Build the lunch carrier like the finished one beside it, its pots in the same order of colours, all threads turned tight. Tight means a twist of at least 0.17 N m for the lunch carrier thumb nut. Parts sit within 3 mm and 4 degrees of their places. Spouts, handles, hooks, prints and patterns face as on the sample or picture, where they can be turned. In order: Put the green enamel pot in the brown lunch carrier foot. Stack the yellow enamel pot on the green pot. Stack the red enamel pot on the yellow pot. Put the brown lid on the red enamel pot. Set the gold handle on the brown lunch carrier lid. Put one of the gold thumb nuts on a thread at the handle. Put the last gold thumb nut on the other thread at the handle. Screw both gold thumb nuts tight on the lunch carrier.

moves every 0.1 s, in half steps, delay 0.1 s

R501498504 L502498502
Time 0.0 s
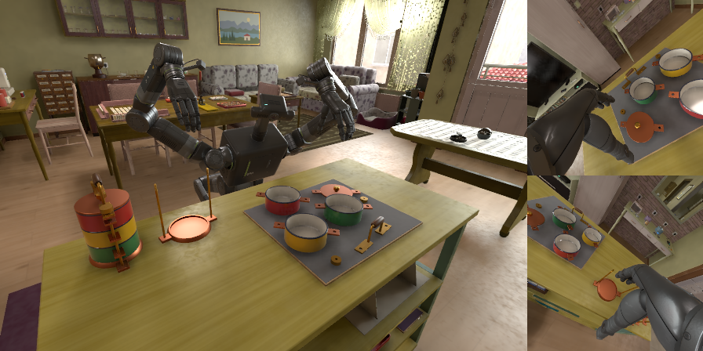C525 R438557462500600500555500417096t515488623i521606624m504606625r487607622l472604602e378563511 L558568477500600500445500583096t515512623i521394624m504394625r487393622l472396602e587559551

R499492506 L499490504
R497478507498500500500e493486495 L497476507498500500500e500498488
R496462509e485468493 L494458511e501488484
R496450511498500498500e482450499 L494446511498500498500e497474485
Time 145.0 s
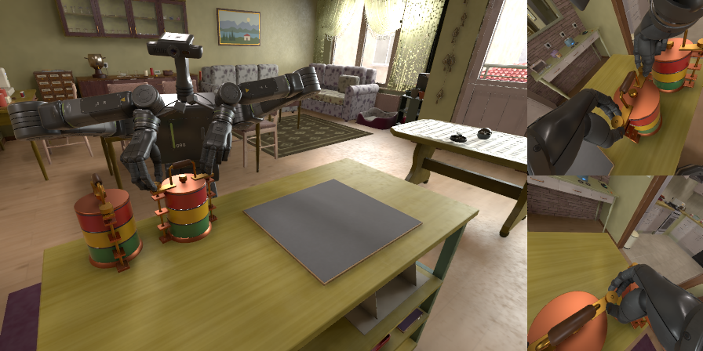C525 R428582403520598495475500403018t515530624i524564625m506563625r490542556l478542551e346547423 L457582429479598499498500600019t516469624i524436625m506436626r490459557l478459552e533529498

R502498500500496500500t500505499i500497500m500498500 L500496502500496500500t500496499i500502499m500502499
R502498500500492500500t500499500i501500500m500501500r500500501l500500501 L502496502500492500500t500501500i500499500m500499500
R502498500500486500500t500499500i500501500m500501500e489498504 L502496502500486500500t500501500i500499500m500499500
R502498500500474500500t500499499i500502499m500502499 L502498502500476500500t500501500i500498500m500499500
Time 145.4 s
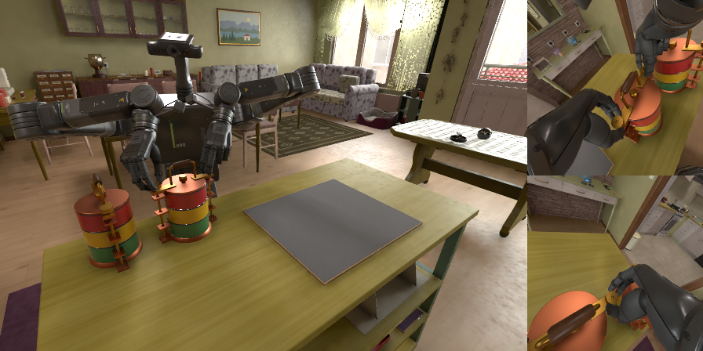C525 R428582403520598496479500402022t514528625i525565626m506564625r490542557l478542551e346547423 L457582429479598498494500600022t516471624i525435625m506434626r490458557l478459552e533529498

R500498500500442500500t500499500i500503500m500502500 L501498504502450500500t500502500i500498500m500498500e460460486
R500498500500410500500t500495500i500506500m500506500r500499501l500499501 L497498504502424500500t500505500i500494500m500495500r500501502l500501502
R496498499500396500500t501495500m500506500r500498503l501498503 L493498505500406498500t500505500i499495500r500501504l501502503
R496500497500392500500i499503500r500499506l501497504 L493498503500396498500i499497500l501502505e393442453
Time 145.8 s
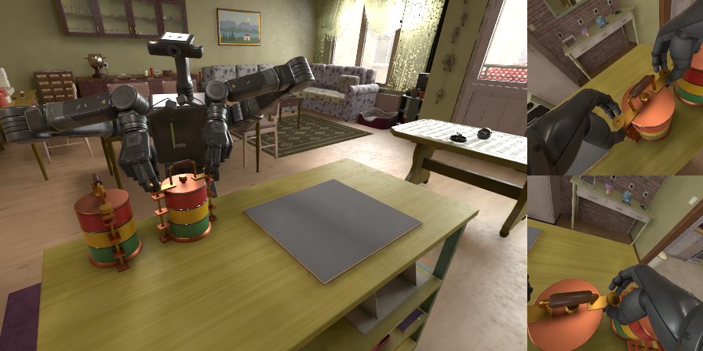C525 R428581403519598505525500403029t514525624i525570626m506569625r490541558l478541553e337551425 L458581429481598491455499589030t516475624i525431625m506430626r490459558l478459553e526522495

R501498496500392498500i499500500m501501500 L495498503500394498500t499501500r500500506
R503496496500394498500r500500504l501499503 L497498504500394500500l500500503
R506496499500394498500 L497500504500394500500m500500499r500500504l500500503e395484454
R506498501500392498500r500500502l500500502 L497498504500392500500l500500502
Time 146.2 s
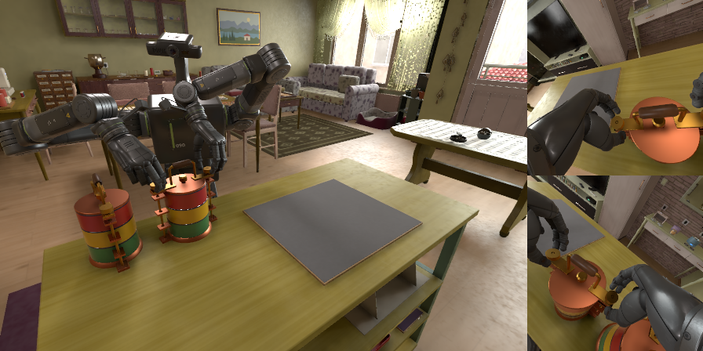C525 R427582402510598518584501446034t515522624i524571625m506571625r490540564l479539557e330559427 L457581429492598480406500535034t515477624i524429625m506429626r491460564l479461557e505512486

R506498501500404498500r500500502 L497498504500404500500l500500502
R504498503498420500500l500500501e559508476 L498500502502420500500
R503498505498446500500l500501501 L500498502500450500500e470518474
R503496505 L501498504500478500500
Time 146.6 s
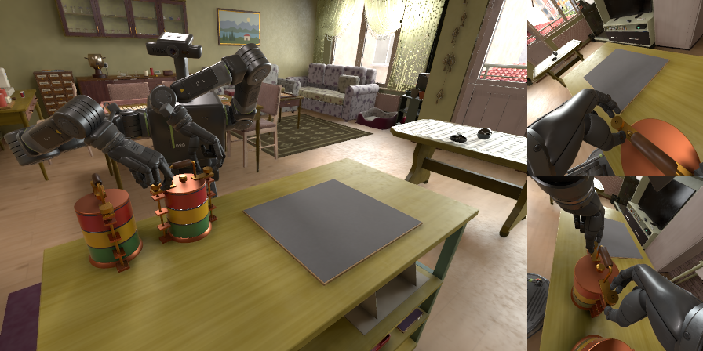C525 R428582402499598521600500506034t515522624i524571625m507571625r490540566l479539559e341563422 L457582429506598480404500472034t515477624i524429625m506429625r490460566l479461560e488513479

L501498504
hold
hold
R500498500500502500500t500503500i500496500m500497500 L502500502500504500500t500496500i500503500m500503500
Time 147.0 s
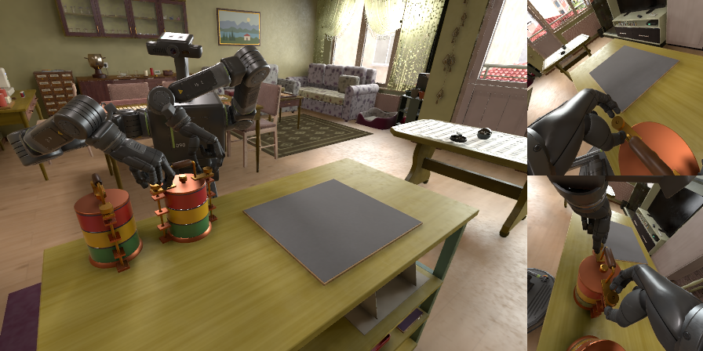C525 R428581402498598521599500512034t515522624i524571625m507571625r490540566l478539559e343563421 L457581429507598480405500468034t515477624i524429625m506429625r490460566l479461560e487514477

R502498500500506500500t500509500i500495500m500491500 L501498504500506500500t500490500i500508500m500509500
R502498502500514500500t500510500i500495500m500490500 L501498504500512500500t500495500i500510500m500510500e500490510
R499498504500524500500t500503500i500494500m500495500 L501498504500524500500t500496500i500504500m500505500e498478520
R497498506500554502500t500499500i500497500m500499500 L503498505500556500500t500496499m500501499
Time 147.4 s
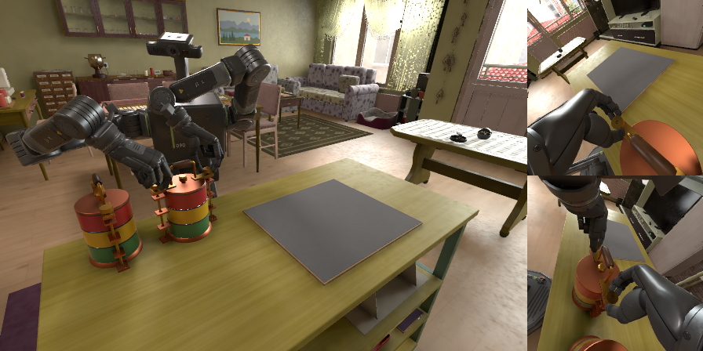C525 R428582402499598521600500505021t515529624i524566626m507564626r490540566l478539559e342563421 L457582429506598480403500474022t515472625i524436625m506436626r490460566l479461560e487513478

R495498505500586502500t501508498i499496499m499496498r500500499 L503498505500586500500t501485496i499503499m500504498r500500498l500500498
R495498505498604500500t502518495i499492497m499491496r500500497l500500497 L504498503500602500500t502477492i498509497m499509496r500500497l501500497
R497498506498606500500t503523492i498488496m499487495l501500497e452468526 L506498503500604502500t502476491i498511496m499511495
R499498506500604500500i498488496r500500497 L506498501500604502500i498512496m499512495r500500497l501499497
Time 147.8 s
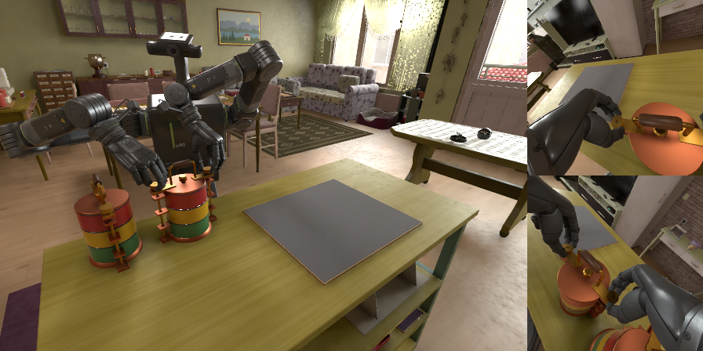C525 R428582402511598518586500448019t515531624i524565625m506564625r490540564l478539558e332561426 L457582429494598481406500533019t516469624i524435625m506436625r491460563l479461558e498511484

R499498506500604500500i498487496m500487495r500500497l501501498 L506496501498604502500t501478492r499500497
R499498506500606500500t502521493l500500498 L504496499498606500500t500478492m500511496l500500498e610550545
R501498506500610500500r500500497l500500498 L502498498500608500500r500500497l500500498
R501498506500602500500t501522492r500500497l500500498 L502496498500596502500
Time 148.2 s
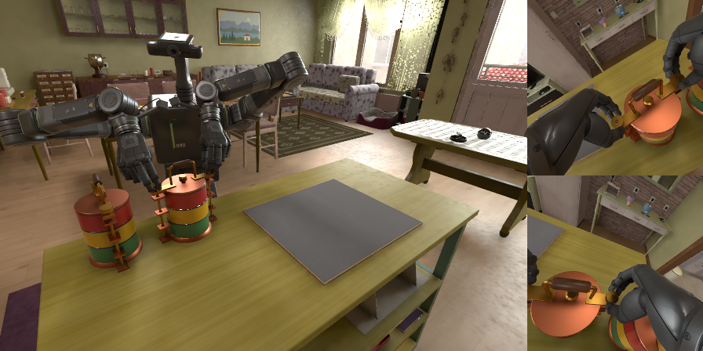C525 R428582402520598506528500404018t515531624i524564625m507563625r491540561l479540555e332553427 L457582429482598491454500589018t516469624i523435625m505436625r490460560l479460555e520518493

R501498506500584500500e572462483 L502496500498576502500r500499497l500499498e560554526
R499496504500556500500r499501498l500501498 L500496500498548500500
R497496504500528500500
Rt502516496i498492498m499491497r500501498l500501498 Lt500478492r500499499l500499498
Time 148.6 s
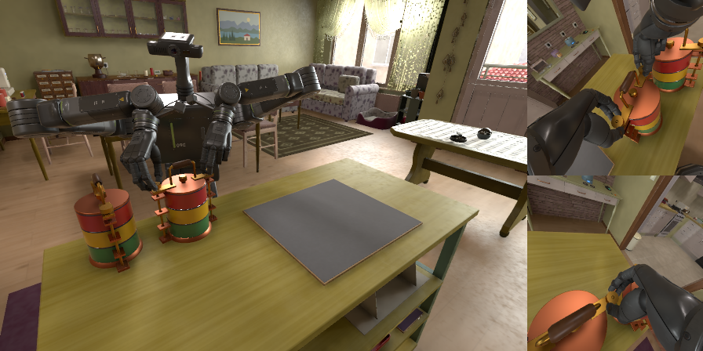C525 R428582403520598495477500403018t514530624i524564625m507564625r490541558l479541552e345545424 L457582429480598500499500600018t515469624i523436625m505436625r490459557l478459553e533529498

R498498502
Rt502518494i498491497m499490496r500501499l500501499
Rt502521493i498489497m500490496r499502499 Lr499499499
Rt501516495i499492498m500492497
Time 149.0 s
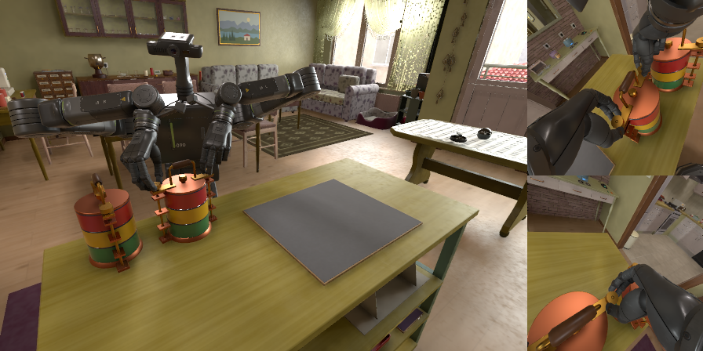C525 R428582403520598495475500403019t515530624i524564626m506563625r490543556l478542551e346545423 L457582429480598500499500600018t515469624i523435625m505436625r490458556l478458551e533529498

hold
Ri499492497 L497496504
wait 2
Rt500516495 Lt500479493r500499500
R500498502500496500500t500508498i499496499m500496499 L500496502500498500500t500490497i499505498m500505498
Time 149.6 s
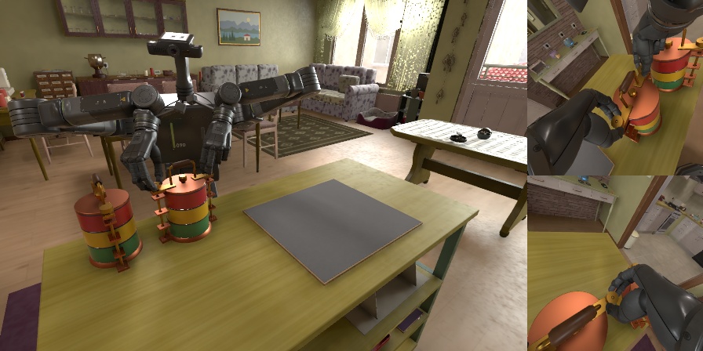C525 R428582403520598495475500403019t515530624i524564625m506563625r490543556l478542551e346545423 L457582429480598500499500600018t515469624i523436625m505436625r489458556l478458551e533529498

R500498502500492500500t500499500i500500501m500500501 L500496502500494500500t501500500i500499500m500501500r500501500
R500498502500486500500i500501500m500501500 L500496502500488500500t500501500m500499500r500501500
R502498502500476500500t500499500i500501500m500502500 L499496504500478500500t500501500i500499500m500498500
R502498500500446500500t500498500i500502499m500502499 L499498504500450500500t500501500i500498500m500498500
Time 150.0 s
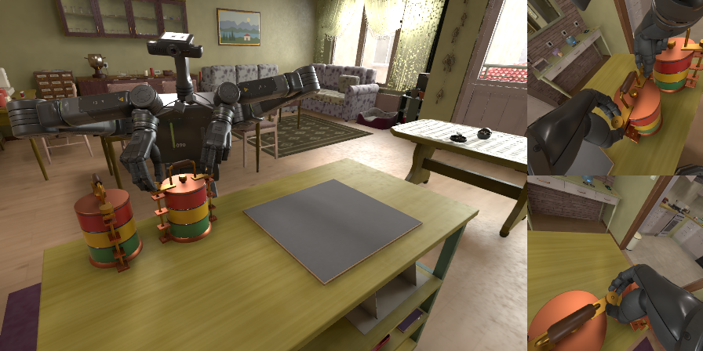C525 R428582403520598496480500402022t515528625i524565626m506564626r490543556l478542551e345546424 L457582429480598499494500600022t514471624i523434625m505435625r490458556l478458551e533528498

R500498498500414498500t500497500i500503500m500503500 L499498506500422500500t500503500i500497500m500497500e437444476
R496498497500398498500t500495500i500505500m500506499r500499502l500499501 L495498505500406500500t501506500i500495500m500496500r500502502l500501501
R496498497498394498500m500506499r500498506l501498505e442538518 L495498503500398500500i500496500r500501506l501502505e396440458
R500498498498396500500m500503500r500499505l500498504 L497498504500396500500i500499500m501498500r500501505l500501504
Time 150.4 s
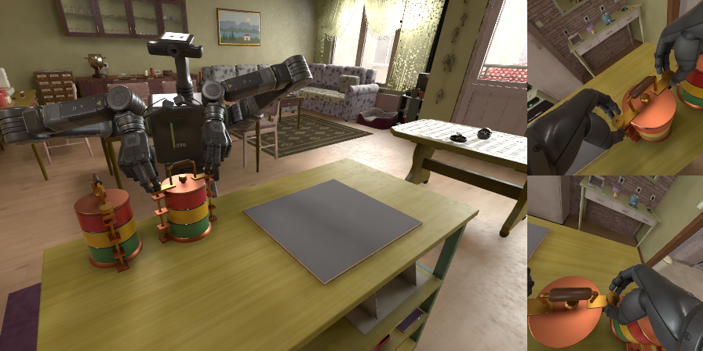C525 R428582403519598507532501405028t515525624i524568626m506568626r490542556l478542551e333552426 L457581429482598490449500586029t514474624i523430625m505431625r490459557l478459551e522519493

R503496496500398500500r500499503l501499506 L499498504500396498500t500501500l500500504
R506496499500396498500r500500502 L497498504502396498500r500500502l501501504e393480453
R506498499500392498500r500500502l501499504 L497498504502394500500r500500502l501501504
R504498501498400498500r500500502l500500502 L496498501500400500500r500500502
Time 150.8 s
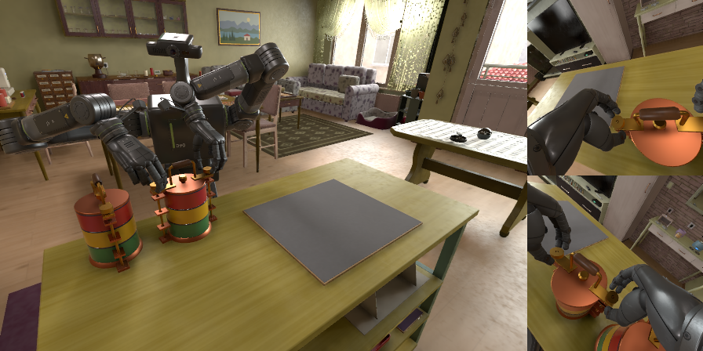C525 R428582402510598519587501451033t515523624i524571626m506572625r490541562l479540558e331559426 L457581429494598480404500530034t515478624i523429625m506429625r490460562l478460557e500512484

R506498503498416500500r500500502l500500501 L498500502500416500500r500500502
R506496503498440500500r500500502 L500500502500444500500r500500502
Rr500500502 L501498504500474500500r500500502
R499498504500492500500
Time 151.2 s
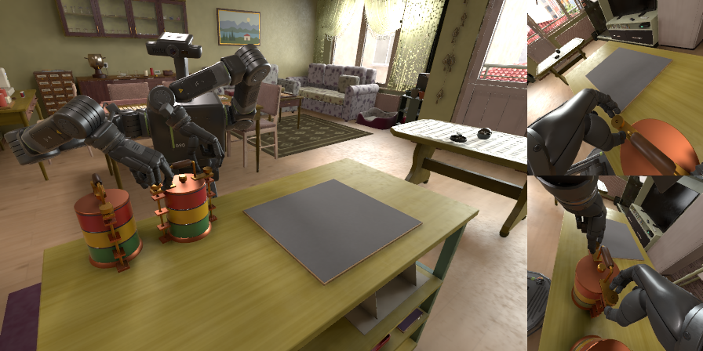C525 R428582402498598521600500508033t515523624i524571626m506572626r490541564l478539559e342563421 L456582429506598480404500471034t515478624i523429625m506429625r490460565l479461559e487514478

hold
R500498502
L500498500500500500500
hold
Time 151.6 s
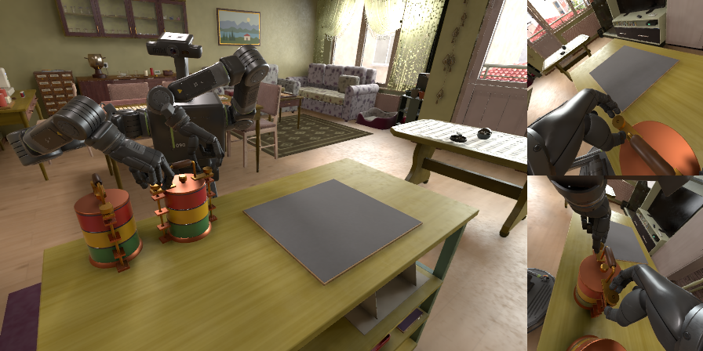C525 R428582402498598521599500512033t515523624i524571626m506572626r490541566l478539559e343563421 L456581429507598480405500468034t515478624i523429625m506429625r490460566l479461559e487514477

L502498502
R502496502
hold
hold
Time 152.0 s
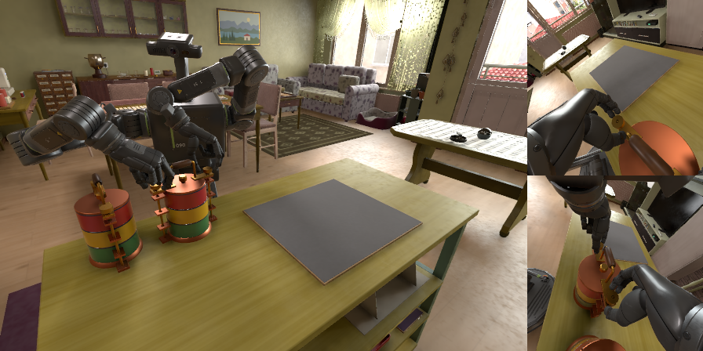C525 R428582402498598521599500512033t515523624i524571626m506572626r490541566l478539559e343563421 L456581429507598481405500468034t515478624i523429625m506429625r490460566l479461559e486514477

hold
R502498502500504500500t500505500i500494500m500494500 L504500503500504500500t500494500i500505500m500505500
R501498504500508500500m500489500 L504500503500506500500t500490500i500510500
R501498504500512500500t500505500i500494500m500494500 L504498503500512500500t500495500i500504500m500505500e503494507
R501498504500522502500t500505500i500494500m500495500e480492508 L501498504500524500500i500502500m500506500e501482518
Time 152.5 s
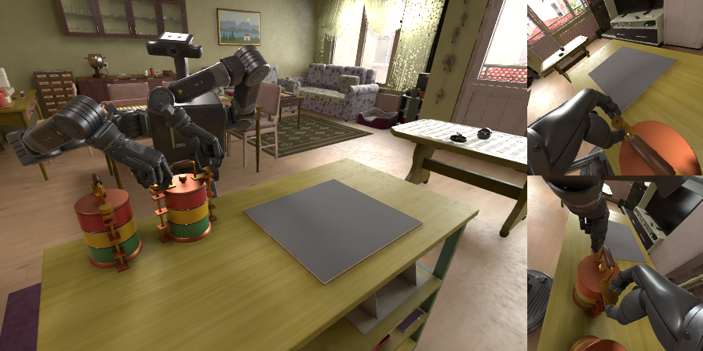C525 R428582402499598521600499508023t515527624i524566626m506565626r490541566l478539559e342563421 L457582429506598481404500471023t515472625i524435626m506433626r490460566l479461559e487514477

R497498504500554502500t500502500m500500499 L503498505498554500500m500503500
R495498503498588500500t501507498i499497499m500495498 L503498505500586502500t501490497i499506498m500503498r500500499
R495498505498602500500t502515495i498493497m500491496r500500497l501500497 L504498503500602502500t501482495i499510498m500506497r500500497l501500497
R497498506500604500500t503522492i497488495m499487494 L504498503500604500500t501484495
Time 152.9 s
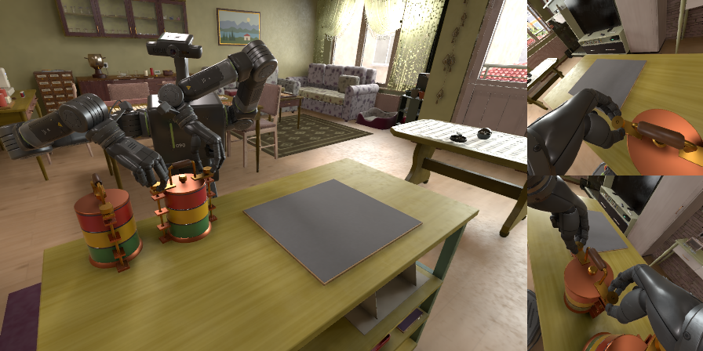C525 R428582402507598519593500465020t515529624i524564626m506564626r490541566l478539559e334561425 L457582429497598480401500515021t516471624i524435625m506435625r490460565l479461559e493510483

R499498506500604500500m499487495r500500497e483460515 L504498501498604500500t501483495i499511497m499507497r500500497
R499496506500604500500t503521493r500500497l501500498 L504498501500602500500t501481494i498512496m499508497r500500497l501500498
R499496508500606500500l501500498 L504496501500604500500t501485496i498510497m500507498l500500498
R501498506500610500500r500500497l500500498 L504498501500608500500t501483495m500507497r500500497l500500498e608566545
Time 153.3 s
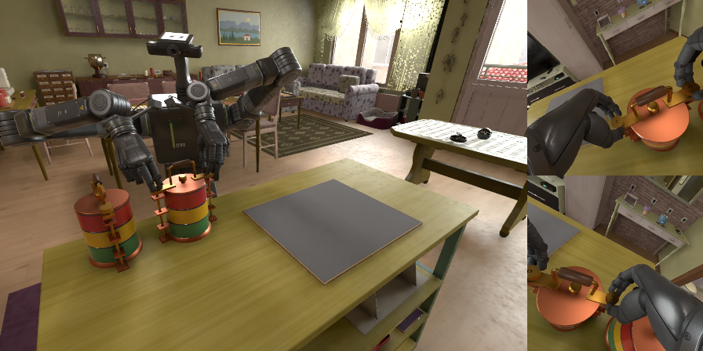C525 R428582402518598510546501411018t515530624i524563625m505563625r490541561l479539556e330553428 L457582429484598488437500578019t515470624i524436626m506436625r490460561l479461556e514515490

R503496507498602500500r500501497l500500498 L504498501498588502500t501481494i498511497m500508497l500500498
R503496507498586500500 L502498502498554502500t501479493i498512496m500509496r500499497l500499498
R501496506500556500500t502522492r500501497l500501498e553472488 L500496502500524500500t501478492i498513495m500510496l500499498
Lr500499498
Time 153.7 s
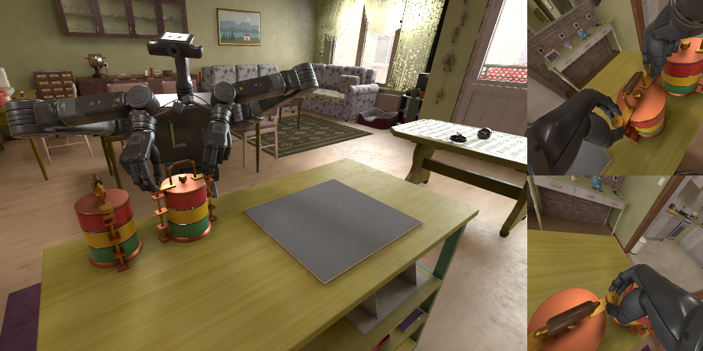C525 R428582403521598495481499402018t515530624i523563625m505562625r490541558l479540553e343546424 L457582429479598496485500599019t515470624i524436626m506436625r490460558l479460553e531526497

R499496504502506500500 Lt500485495i499510497m500506498r500499498l500499499
Rr500501499l500501499 Ll500499499
Lr500499499l500499499
R500496502500500500500 Lr499498499
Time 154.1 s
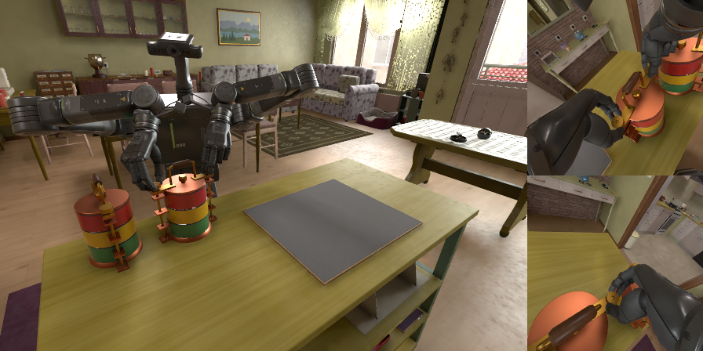C525 R428582403520598495476500403018t515530624i523563625m505563625r490542557l478541552e346544424 L457582429480598497486500599019t515470624i524436625m506436625r490458556l478459551e531527497

Rt501520493m500489495 Li498509497
R502496502500498500500t501510497i499495498m500495498 Lt500493498i499504499m500503499r500499500
R502496502500496500500t501500500i500501500m500500501 L500498502500496500500t500501500i501500500m500501500r501501500
R502496502500490500500t500499500m500501500 L502498502500490500500t500501500i500499500m500499500
R502498502500484500500t500499500i500502500m500501500 L501498504500482500500t500501500i500498500m500498500r500501500
R500498502500458500500t500499500i500502500m500502499 L499498504500470500500t500501500i500498500m500498500
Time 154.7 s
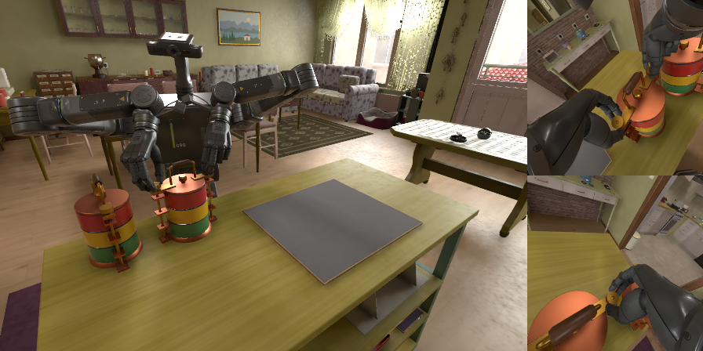C525 R428582403520598496479500402021t515528624i524565625m505564626r490542556l478541551e345544424 L457582429480598497483500599022t515472624i525435626m506435626r491458556l478459551e531526497

R500498500500424498500t500497500i500503500m500503500 L499498504500456500500t500503500i500497500m500497500e462468485
R498498498500402498500t500495500i500505500m501507499r500498503l500499503 L497498504500436500500t500505500i499495500m500496500r500501504l500500503
R498498498500396500500m501507499r500498506e436542518 L497498504500414500500i499496500l500501503e413448463
R498498498500396500500m501504500r500500505l501497504 L495498503500402498500r500501507l501502506
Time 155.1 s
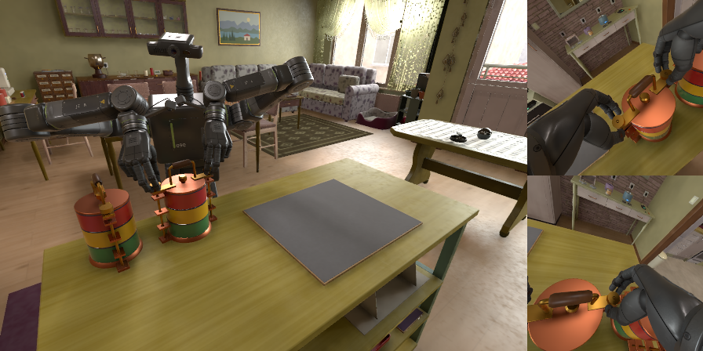C525 R428582403520598506525501403028t515525624i524568625m505568626r490542557l478541552e334550426 L457582429481598491454500589029t515475624i524431626m506431626r490459557l478459552e523520494

R500498498500396498500m501500500r500500503l501499505 L497498504500396498500l500501503e389460453
R502498498500398498500r500500502 L497498504500396500500r500500504l500500503
R504498499498398498500m500499500r500500502e535544476 L498498502500396500500l500500502e400488457
R508498500498398500500r500500502l500500502 L498498502500398500500r500500502
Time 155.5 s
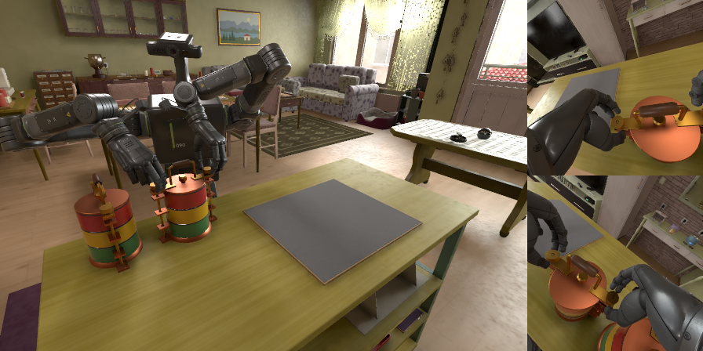C525 R427582402511598518583501444034t515523624i524571625m507572625r490541563l479539558e330558427 L457582429492598481407500537033t515477624i524428626m506429626r490460564l478460557e503512485

R506500501500410500500r500500502 L498498502500412500500l501501502
R504496503500426500500 L497498504500430500500
R503496505498456500500r500499502 L499498504500460500500e478518478
R501496504 L501498504500484500500
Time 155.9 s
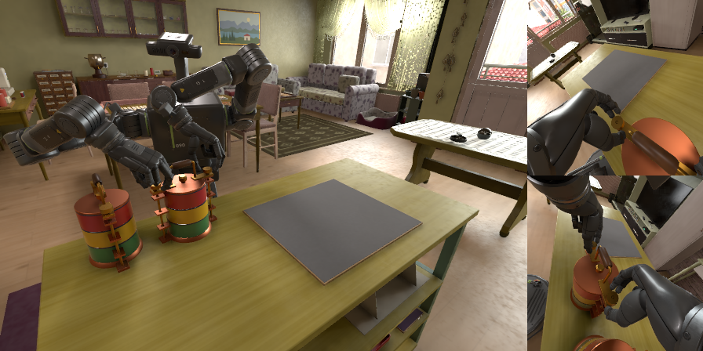C525 R428582402499598522600500504033t515523624i524571625m506571625r490541565l479539560e342563422 L457582429505598480403500475033t515477624i524428626m506429626r490460566l479461559e488513478

hold
hold
hold
hold
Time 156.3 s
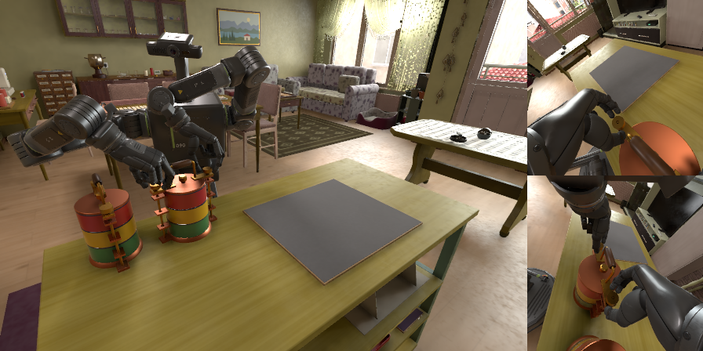C525 R428581402498598520599500512033t515523624i524571625m506571625r490540566l479539560e343564421 L457581429507598480405500468033t515477624i524428626m506429626r490460566l479461559e487515477

hold
L504500501
hold
hold
hold
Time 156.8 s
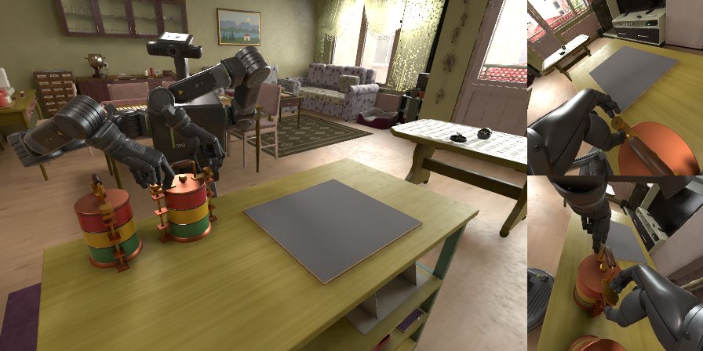C525 R428582402498598520599500511033t515523624i524571625m506571625r490540566l479539560e343564421 L457582429507598480405500468033t515477624i524428626m506429626r490460566l479461559e488515477

R502498502500502500500t500505500i500495500m500495500 L502498502500502500500t500495501i500506500m500506500e495496503
R502498502500506500500t500510500i500490500m500489500 L502498502500506500500t500490501e492488509
R500498502500512500500t500505499i500498499m500498499r500501499l500500499 L501498504500514500500t500495500i500506500m500506500e493482515
R499496504500524500500t500499500i500499500m500499500r500501500l501500500 L501496504500524500500t500499500i500506500m500506500
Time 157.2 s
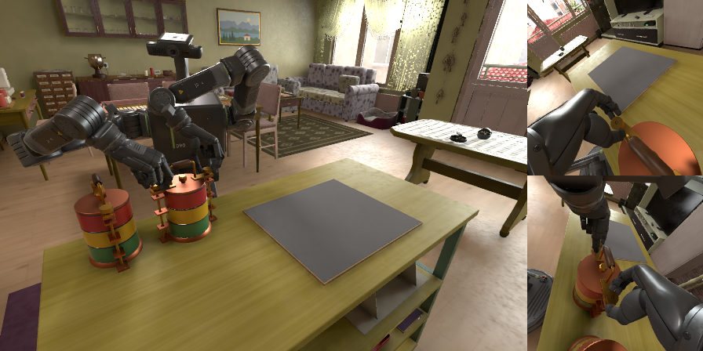C525 R428582402498598521600500509022t515528624i524565625m506565626r490540566l479539560e343564421 L457582429506598480404500471024t515472625i524434626m506434626r490460566l479461559e487514477

R499498504500556500500t501506498i499496499m500496498r500500499l500500499 L503498505500554500500t501492498i499504499m500504499
R497496504500586500500t502515496i499491498m499491497r500500497l500500498 L506498503500586500500t501482494i499507497m500506496r500500497l500500498
R497496506500602500500t502523493i498488497m499488496l501500497e440474529 L506498503500602502500t502473490i498510496m500510494
R497496506500604500500r500500497 L506496503500604502500t501475491r500500497l501500497
